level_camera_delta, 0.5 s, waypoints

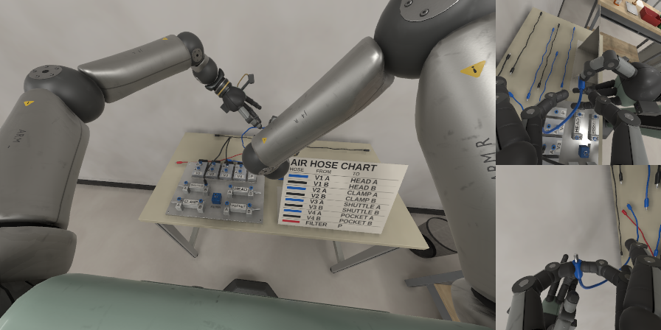R 77 379 500, 4 26 97, -27 93 -24, 5, tips 0 -13 128, 23 77 145, 0 10 130, -23 78 145. L 36 354 508, 72 67 -19, -3 -25 -97, 30, tips 0 25 145, 23 -102 129, 0 -23 146, -23 -102 129. Base. Head 6 49. Camera 1553, 0 76 65, 100 0 0

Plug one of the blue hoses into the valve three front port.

R499498497500500500495t500513492i500501500m500477483r500500500 L499498497500500500501t500500500i500500500m500500500r500500500 B501500500 E500499
